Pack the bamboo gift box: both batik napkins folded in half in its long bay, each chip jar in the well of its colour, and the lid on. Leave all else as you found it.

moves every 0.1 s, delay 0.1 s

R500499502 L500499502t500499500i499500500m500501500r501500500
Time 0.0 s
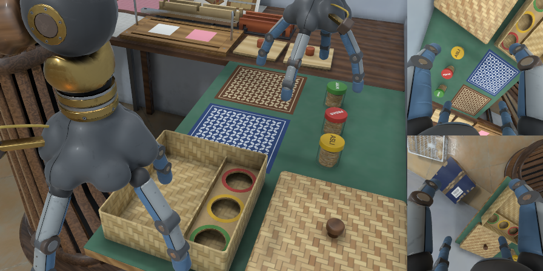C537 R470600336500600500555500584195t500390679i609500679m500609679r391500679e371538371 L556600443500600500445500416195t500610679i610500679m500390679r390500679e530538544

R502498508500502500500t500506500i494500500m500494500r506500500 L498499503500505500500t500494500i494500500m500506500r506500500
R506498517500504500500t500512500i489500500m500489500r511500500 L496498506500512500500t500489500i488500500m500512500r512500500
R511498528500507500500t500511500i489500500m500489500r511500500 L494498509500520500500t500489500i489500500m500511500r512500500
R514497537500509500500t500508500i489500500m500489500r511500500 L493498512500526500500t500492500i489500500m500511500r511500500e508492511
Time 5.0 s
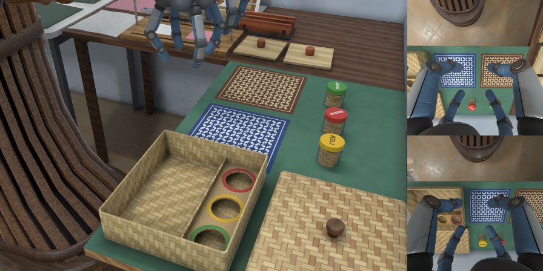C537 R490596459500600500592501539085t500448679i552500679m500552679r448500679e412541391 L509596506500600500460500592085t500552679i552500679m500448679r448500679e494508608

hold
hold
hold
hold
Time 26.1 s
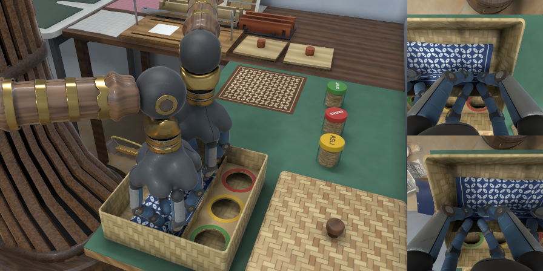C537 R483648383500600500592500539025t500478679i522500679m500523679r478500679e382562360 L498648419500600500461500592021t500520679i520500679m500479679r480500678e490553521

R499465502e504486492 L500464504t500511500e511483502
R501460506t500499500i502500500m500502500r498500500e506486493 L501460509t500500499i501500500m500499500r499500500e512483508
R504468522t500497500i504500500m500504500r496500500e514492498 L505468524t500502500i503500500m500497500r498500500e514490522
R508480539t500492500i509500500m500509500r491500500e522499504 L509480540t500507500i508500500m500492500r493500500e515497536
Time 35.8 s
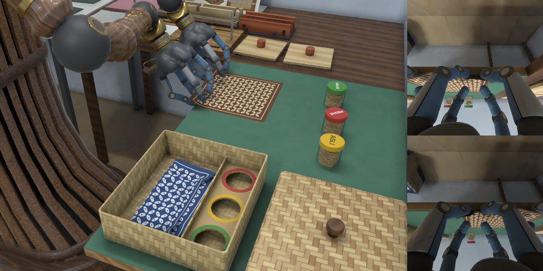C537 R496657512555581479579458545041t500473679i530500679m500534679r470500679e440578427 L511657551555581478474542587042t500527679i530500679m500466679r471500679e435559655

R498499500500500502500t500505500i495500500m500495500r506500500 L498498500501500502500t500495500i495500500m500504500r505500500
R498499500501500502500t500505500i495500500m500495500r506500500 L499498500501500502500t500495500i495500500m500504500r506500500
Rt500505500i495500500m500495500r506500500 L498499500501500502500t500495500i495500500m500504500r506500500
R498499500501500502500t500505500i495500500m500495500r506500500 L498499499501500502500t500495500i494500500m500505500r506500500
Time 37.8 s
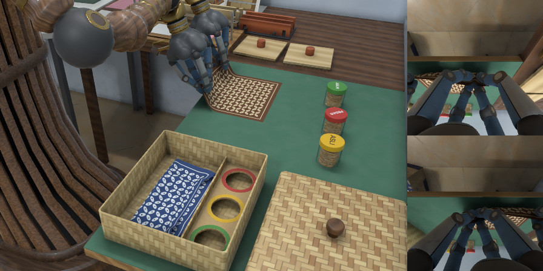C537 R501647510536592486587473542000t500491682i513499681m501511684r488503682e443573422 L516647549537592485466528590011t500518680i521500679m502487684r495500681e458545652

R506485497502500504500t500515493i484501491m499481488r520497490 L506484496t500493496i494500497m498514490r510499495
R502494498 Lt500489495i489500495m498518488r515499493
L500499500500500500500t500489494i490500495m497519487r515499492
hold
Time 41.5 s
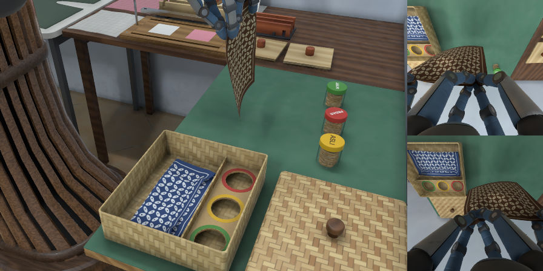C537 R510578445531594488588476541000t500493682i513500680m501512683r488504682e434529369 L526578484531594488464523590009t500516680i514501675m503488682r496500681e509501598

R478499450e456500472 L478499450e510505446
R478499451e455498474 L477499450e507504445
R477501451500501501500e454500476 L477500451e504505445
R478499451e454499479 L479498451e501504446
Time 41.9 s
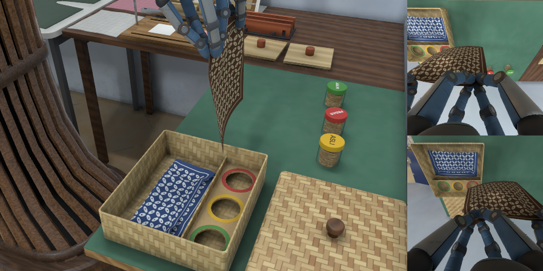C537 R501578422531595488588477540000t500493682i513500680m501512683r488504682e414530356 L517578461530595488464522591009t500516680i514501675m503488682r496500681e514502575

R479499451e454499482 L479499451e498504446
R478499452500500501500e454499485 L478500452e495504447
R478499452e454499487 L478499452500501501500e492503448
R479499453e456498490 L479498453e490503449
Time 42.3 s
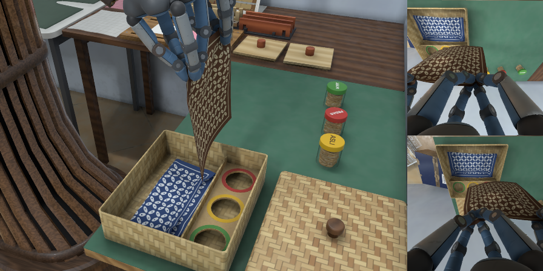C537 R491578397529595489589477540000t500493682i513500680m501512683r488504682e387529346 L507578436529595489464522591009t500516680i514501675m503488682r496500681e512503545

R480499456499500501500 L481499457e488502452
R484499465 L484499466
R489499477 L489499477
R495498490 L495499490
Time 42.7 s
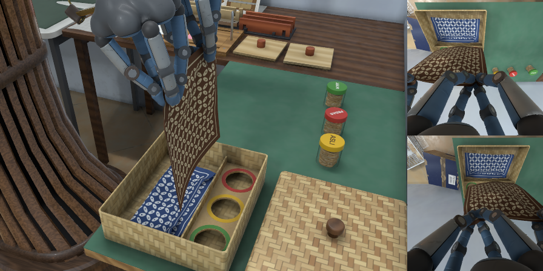C537 R484578382529595489589478540000t500493682i513500680m501512683r488504682e374529343 L500578421529595489464521591009t500516680i514501675m503488682r496500681e509504531

hold
R500499502 L500499503499500500500
hold
hold
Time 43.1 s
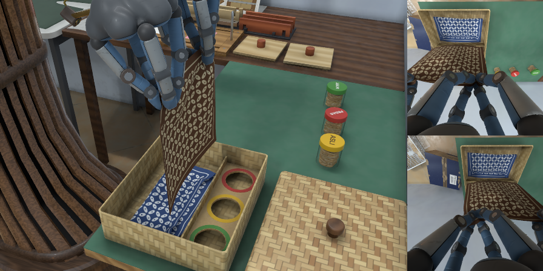C537 R484578380529595488589478540000t500493682i513500680m501512683r488504682e372529343 L500578419529595488464522591009t500516680i514501675m503488682r496500681e508504528

hold
R499499502
R499498504 L499499502
hold
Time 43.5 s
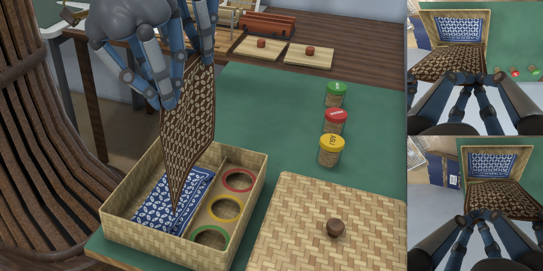C537 R484578380529595488589478540000t500493682i513500680m501512683r488504682e372529343 L500578419529595488464522591009t500516680i514501675m503488682r496500681e508504528

hold
hold
hold
hold
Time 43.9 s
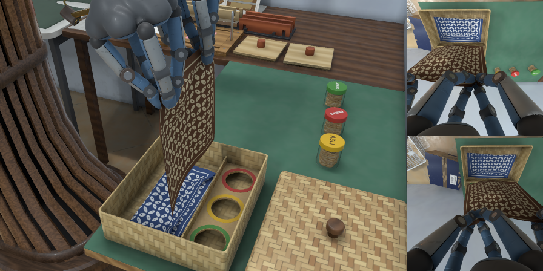C537 R484578381529595488589478540000t500493682i513500680m501512683r488504682e372529343 L500578419529595488464522591009t500516680i514501675m503488682r496500681e508504528

hold
R499512502502500503500 L498512503501500503500
R498526503503500506500 L496526504502500506500
R497539503503500508500e509513505 L496540504504500509500e496524496
R495546503504500510500e510514506 L495546504504499510500e495527494
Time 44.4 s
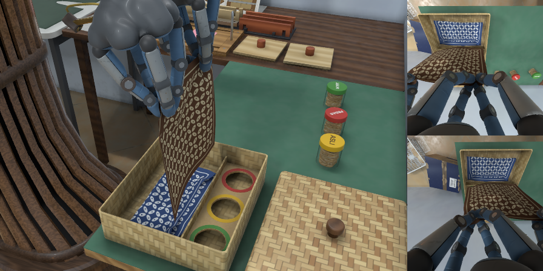C537 R483584381524597490590481540000t500493682i513500680m501512683r488504682e373531344 L499584420525596490463519591009t500516680i514501675m503488682r496500681e507508528

R494546504504500510500r520496489e510516506 L494545504503499509500e494529495
R492539505503500508500e507516506 L491539505503500508500e494527496
R481527509502500505500e496513504 L481527510502500506500e495520499
R470517514501500503500 L470517514501500504500e498515503
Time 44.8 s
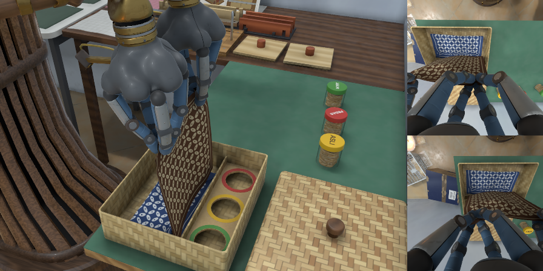C537 R479605383509599496592493539000t500493682i513500680m501512683r488504682e375539347 L495605422510599497461507592009t500516679i514501675m503488682r496500681e505521527

R466514516501500503500 L465514515501500503500e498513503
R467516515502500503500 L467517514501500503500e497515501
R472523512502500504500 L473524512501500503500e496517501
R477529510501500504500 L477530510501500503500
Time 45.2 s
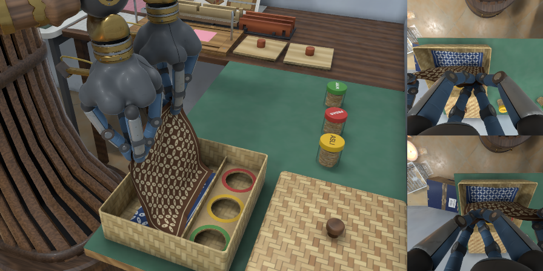C537 R467611388506600498592495539000t500493682i513500680m501512683r488504682e367542347 L482611427506600498460504592009t500516679i514501675m503488682r496500681e505526528

R481532509501500503500 L480532509501500503500
R484532508501500503500 L483533509501500503500
R494529504 L494529504501500502500
R506525498 L506525499e494511495
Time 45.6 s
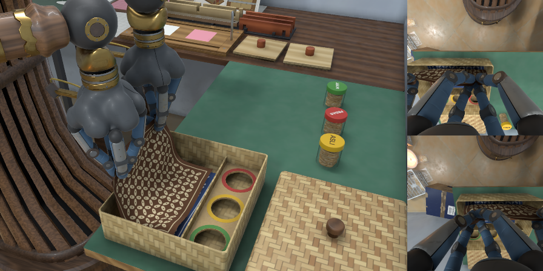C537 R458627392501600500592499539000t500493682i513500680m501512683r488504682e362550351 L473627431501600500460501592009t500516679i514501675m503488682r496500681e501537529

R517520494 L517519494500500501500e495506492
R522516492 L523515491e496504493
R523513491500500500500 L524514491
R522513492 L523514493
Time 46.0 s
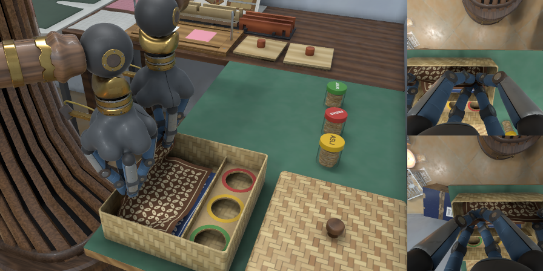C537 R465636389500600500592500539000t500493682i513500680m501512683r488504682e369553353 L481636427500600501460499592009t500516679i514501675m503488682r496500681e500539526

R519514493 L519514493
R517515495 L516514494
R514514495e517502504 L514514495
R512514495 L513515496
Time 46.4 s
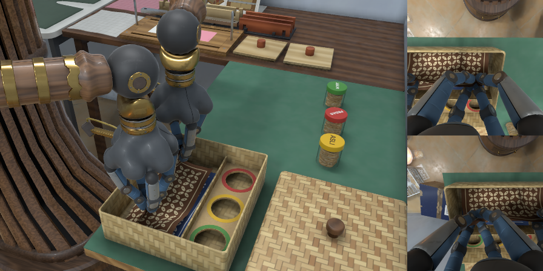C537 R474643385500600501592500539000t500493682i513500680m501512683r488504682e376555354 L489643424499600501460499592009t500516679i514501675m503488682r496500681e497542523

R512514495 L512515497
R511514497 L511514497
R510513497 L511513496
R510512497 L509512497e494503490
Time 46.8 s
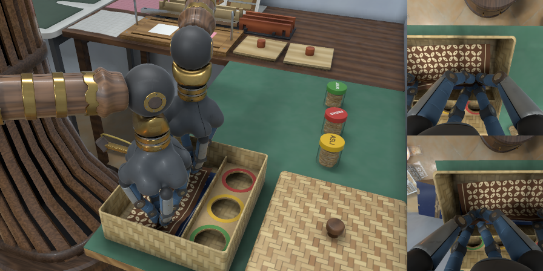C537 R479650383500600501592500539000t500493682i513500680m501512683r488504682e381557356 L495649422499600500460499592009t500516679i514501675m503488682r496500681e494545520

R506507499 L505507499
hold
hold
hold
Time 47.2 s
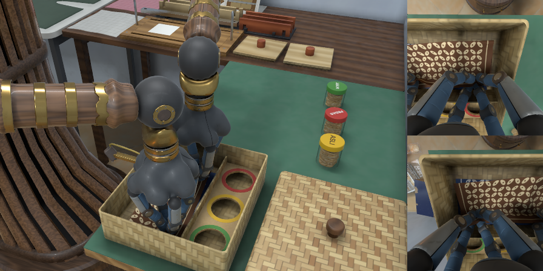C537 R481653382500600500592500539000t500493682i513500680m501512683r488504682e382558357 L497652421500600500460500592009t500516679i514501675m503488682r496500681e494545519

hold
hold
hold
R500499501 L500500502
hold
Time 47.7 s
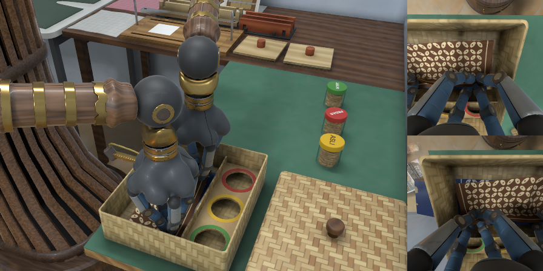C537 R481652382500600500592500539000t500493682i513500680m501512683r488504682e382558357 L497652421500600500460500592009t500516679i514501675m503488682r496500681e494545519

hold
L499498501
hold
hold
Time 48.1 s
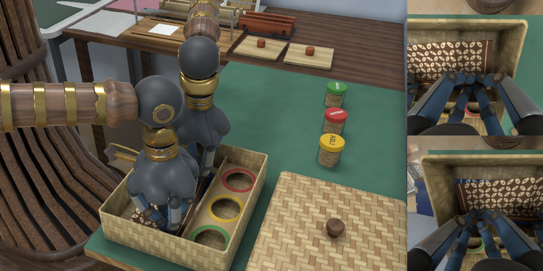C537 R482652382500600500592500539000t500493682i513500680m501512683r488504682e383558357 L497652421500600500460500592009t500516679i514501675m503488682r496500681e494545519

R500498502t500512493i486500491m499482489r518496490 L500498500t500491495i496499498m497517490r513500493
R501497502t500500498i494500495m499493493r508496494 Lt500496497i500499500m497508493r502500497
R501496502t500491497i505500498m499504496r494496497 L500497500t500503499i506499503m497496496r488500500
R501496502t500499497i495500499m499496497r504496496 L499496499t500499499i502499503m497498497r489500498
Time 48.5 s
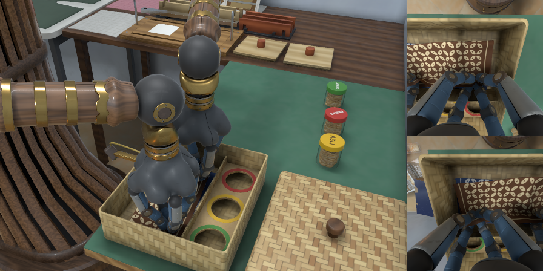C537 R482652382500600500592500539002t500491681i513499679m501512681r488503682e383558357 L497652421500600500460500592011t500517679i514501675m503486681r496500681e494545519

R501494503t500496498i499501500m499501499r499497498 L499493499t500504500i507499503m497493498r482500499
R500491503t500497499i500501500m500502500r499499499 L499491500t500501500i502500501m499496500r489500499
R499488502t500490499i508501499m500509499r492499498 L499488500t500507501i506500501m500492501r489500500
R500485502t500497499i504501499m500505499r497500499 L499485500t500502500i502500500m500496500r497500500
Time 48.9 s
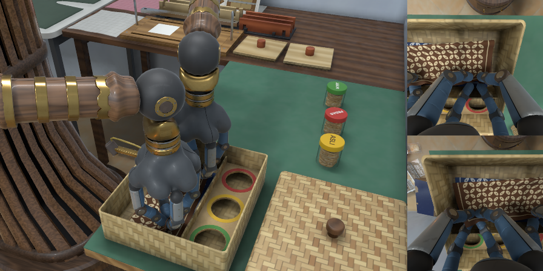C537 R482648383500600500592500539012t500483678i515500679m500515678r485500678e383557357 L497648420500600500460500592021t500521679i520500679m500480679r479500678e494544519

R500480501t500495500i507500500m500507500r494500500 L499480501t500507500i507500500m500492500r493500500
R499475501t500493501i509500501m500509501r491500501e504487494 L499475502t500511500i511500500m500489500r490500500e506487501
R498467500t500487501i514500501m500513501r486500501 L501467503t500512500i513500500m500487500r488500500e508483502
R495462498t500498500i503500500m500502500r497500500 L505462506t500501500i502500500m500498500r498500500e510481506
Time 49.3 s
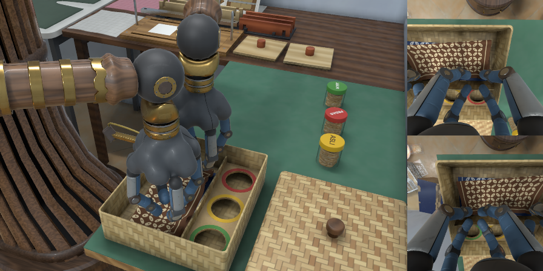C537 R482640383500600500592500539028t500476679i523500679m500524679r477500678e383554355 L497640420500600500460500592039t500530679i529500679m500471678r471500678e497540520

R483467494t500497500i504500500m500504500r496500500 L515469517500500499500t500502500i503500501m500497501r497500501
R472477489t500494500i507500500m500507500r493500500 L526480527500500498500t500507500i507500500m500493500r493500500
R465486487t500492500 L533490534501500497500t500514500i514500500m500486500r486500500
R463491486 L536495536501500497500e512492528
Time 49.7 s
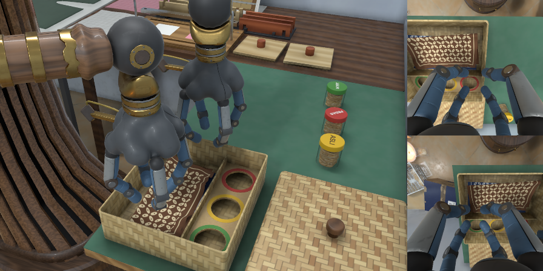C537 R474628379501600500592499539043t500468679i531500679m500531679r469500678e376547350 L506628428503600500460501592053t500537679i536500679m500464679r464500679e503533528

R462494485 L538498537500500497500e511493529
R461495485 L538498537500500497500e509495530
R461494486 L537498537501500497500e507496528
R462493486 L537498537501500497500e506496527
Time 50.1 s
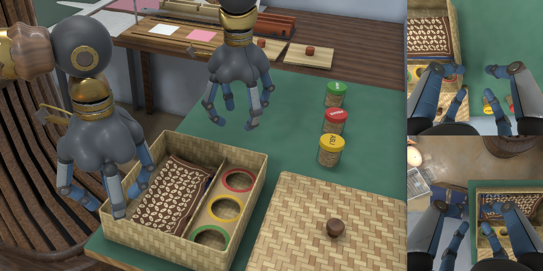C537 R455625371501600500592499539050t500465679i535500679m500535679r465500679e353544349 L525627446508600500461503592071t500545679i545500679m500454679r455500679e508530546

R462494486 L537498537500500497500e505497527
R462494486 L537498537500500497500e504496526
R462494485 L538497537500500496500e504495523
R461494485 L538497536500500496500e503495523
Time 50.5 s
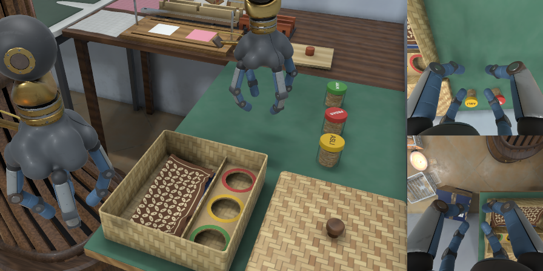C537 R439622364501600500592499539050t500465679i535500679m500535679r465500679e335540350 L541627462512599500461504592071t500545679i545500679m500454679r455500679e511527560

R462494486 L536497535500500497500e502497521
R465494487 L533498534500500497500e501497520
R472495490 L527499528
R480496493 L519499520500500498500
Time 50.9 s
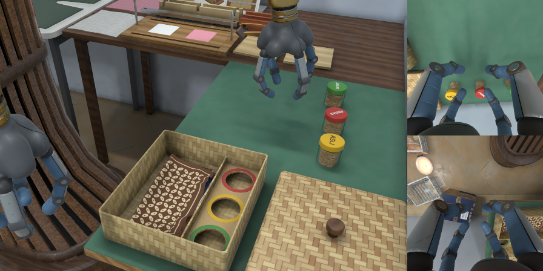C537 R425620359501600500592499539050t500465679i535500679m500535679r465500679e323537353 L555626475516599501461506592071t500545679i545500679m500454679r454500679e511526568

R489498496 L510499510
L503499504
hold
hold
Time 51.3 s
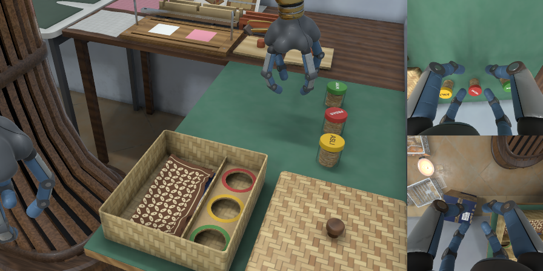C537 R422620357500600500592499539050t500465679i535500679m500535679r465500679e318535355 L559626478517599500461506592071t500545679i545500679m500454679r454500679e511526572

hold
B505500500
B515500500
B526500500
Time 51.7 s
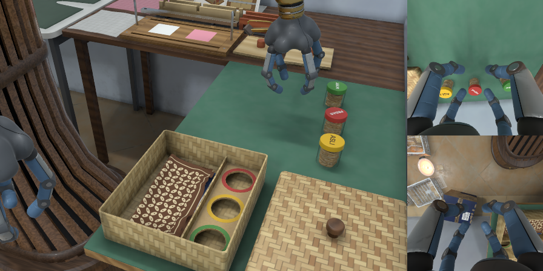C537 R422620357501600500592499539050t500465679i535500679m500535679r465500679e318535355 L559625478518598500461506592071t500545679i545500679m500454679r454500679e512526571

B535500500
B540500500
B541500500
B537500500
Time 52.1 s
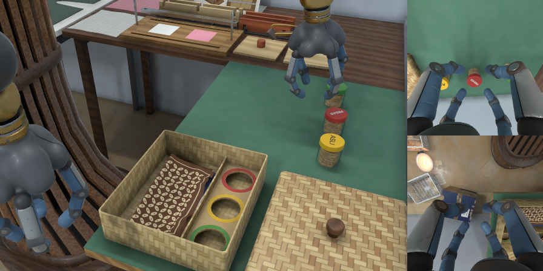C537 R440620351500600500592500539050t500465679i535500679m500535679r465500679e336535348 L578627471517599501461506592071t500545679i545500679m500454679r454500679e529526565

B531500500
B522500500
B512500500
hold
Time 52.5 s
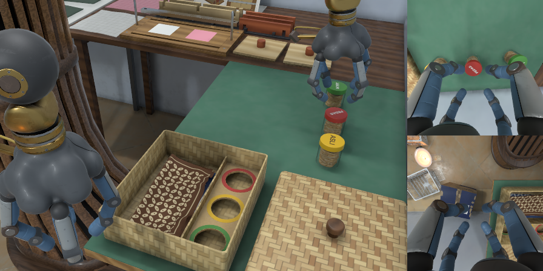C537 R449620348500600500592500539050t500465679i535500679m500535679r465500679e344535346 L587626468517599501461506592071t500545679i545500679m500454679r454500679e538525563

hold
hold
hold
hold
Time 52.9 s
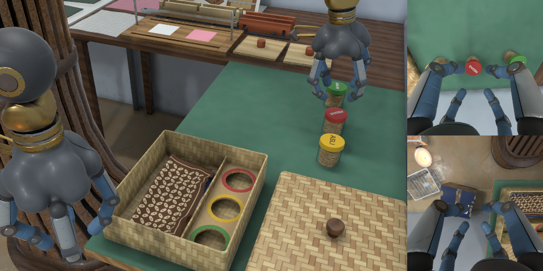C537 R449620348500600500592499539050t500465679i535500679m500535679r465500679e345535345 L586626469517598500461506592071t500545679i545500679m500454679r454500679e539526562

hold
hold
hold
hold
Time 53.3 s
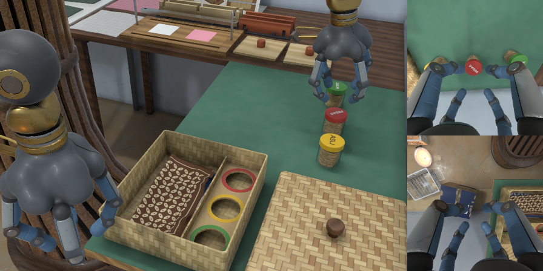C537 R450620348500600500592500539050t500465679i535500679m500535679r465500679e346535345 L587626468517599501461506592071t500545679i545500679m500454679r454500679e539526562

L500511501
L501524500
L501532499
L502531500e496515487
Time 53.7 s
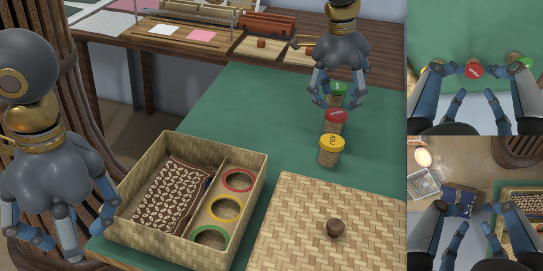C537 R449620348500600500592500539050t500465679i535500679m500535679r465500679e346535345 L587635468517599501461506592071t500545679i545500679m500454679r454500679e537531559

L500526501e496513490
L499518501
L499510502
hold
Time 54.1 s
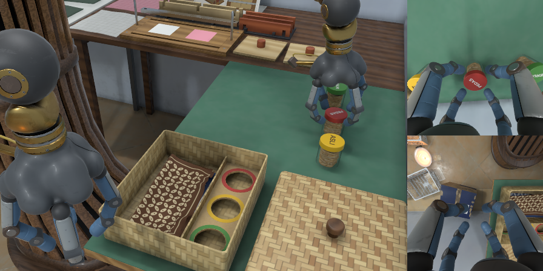C537 R449620348500600500592500539050t500465679i535500679m500535679r465500679e345535345 L587644468517599501461506592071t500545679i545500679m500454679r454500679e536536557

L500499501
Lt500497500i497500500m500503500r503500500
Lt500491500i491500500m500508500r508500500
Lt500488500i488500500m500512500r512500500
Lt500498499i498500499m500502499r502500499
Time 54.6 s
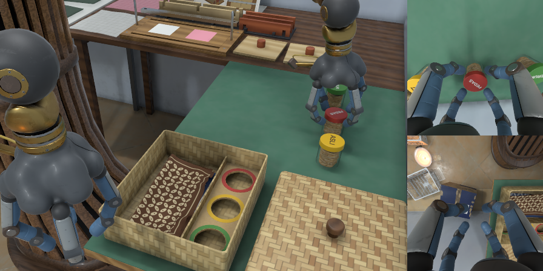C537 R449620348500600500592500539050t500465679i535500679m500535679r465500679e345535345 L587644468517599501461506592060t500539679i540500679m500459679r459500679e536536557

Lt500497498i494500497m500506497r506500497
Lt500493496i489500495m500511495r511500495
Lt500490497i486500495m500514495r514500495
Lt500491497
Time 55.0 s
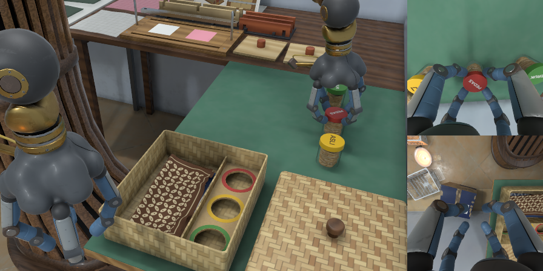C537 R449620348500600500592500539050t500465679i535500679m500535679r465500679e345535345 L587644468517599501461506592054t500537678i537500678m500463678r463500678e536536557

hold
hold
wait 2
L499486501
L499472501
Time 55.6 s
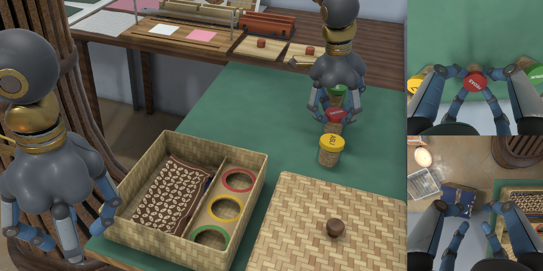C537 R449620348500600500592500539050t500465679i535500679m500535679r465500679e345535345 L587642468517598500461506592053t500536678i536500678m500464678r463500678e536535557

L499458501e507477506
L496452499e507473506
L488452492e506475500
L477459484e505480492
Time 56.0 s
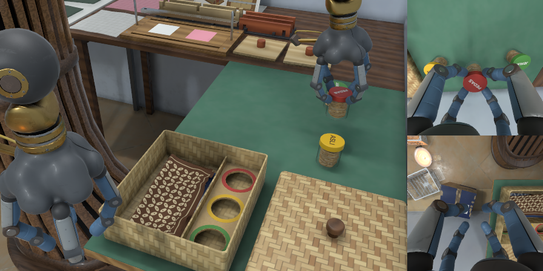C537 R449620348500600500592500539050t500465679i535500679m500535679r465500679e345535345 L585623466518598500461507592053t500536678i536500678m500464678r463500678e539524561

L467474475e503489483
L460488470e501498476
R500499501 L457496468e499503473
L457499468e498504470
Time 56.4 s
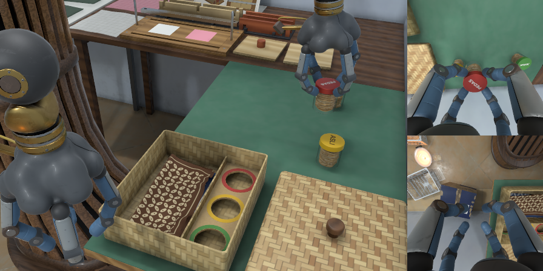C537 R449620347500600500592500539050t500465679i535500679m500535679r465500679e346535345 L569616453518598501461506592053t500536678i536500678m500464678r463500678e540521554

L457500468e497505468
L457500468e496505467
L457499468e495505466
L457499468e494504466
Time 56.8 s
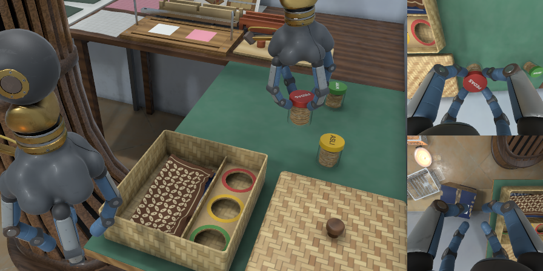C537 R449620348500600500592500539050t500465679i535500679m500535679r465500679e346535345 L551616439518598501461506592053t500536678i536500678m500464678r463500678e539523540

L457499468e492505463
L457499468e490505462
L457499468e488506461
L459500469e487505462
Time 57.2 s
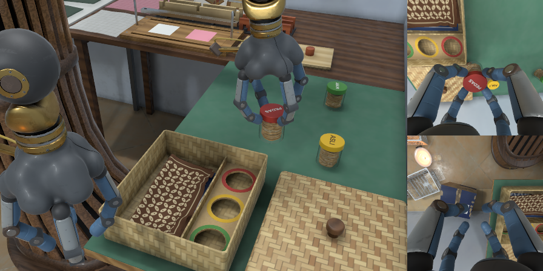C537 R449620348500600500592500539050t500465679i535500679m500535679r465500679e346535345 L532616424517598501461506592053t500536678i536500678m500464678r463500678e535525525

L463506473e486507465
L469514478
L482520488
L494521497
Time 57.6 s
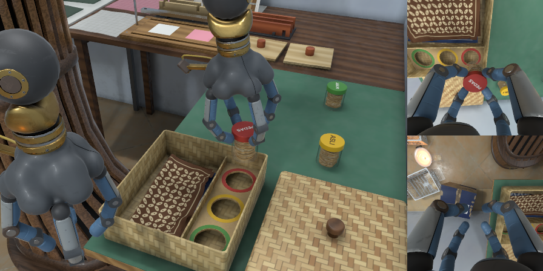C537 R449620348500600500592500539050t500465679i535500679m500535679r465500679e346535345 L520621414517598501461506592053t500536678i536500678m500464678r463500678e530527514

L500513502
hold
hold
hold
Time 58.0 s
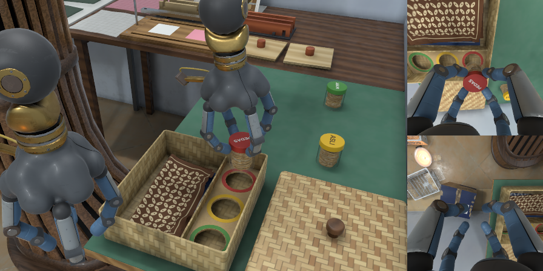C537 R450620348500600500592500539050t500465679i535500679m500535679r465500679e346535345 L520625414517599501461506592053t500536678i536500678m500464678r463500678e529531513

hold
hold
L500507501
L500515501t500491496m499511496r512501496
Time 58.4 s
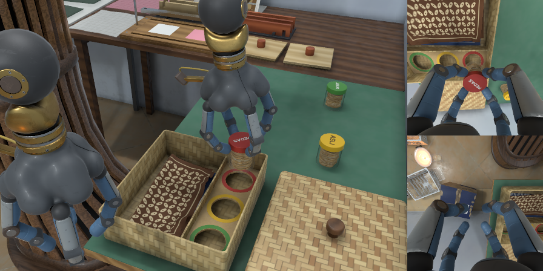C537 R449620348500600500592500539050t500465679i535500679m500535679r465500679e346535345 L520627414517598501461506592053t500536678i536500678m500464678r463500678e528532513

L499518501e495508494
L499518501e495507493
L499516501
L499514501
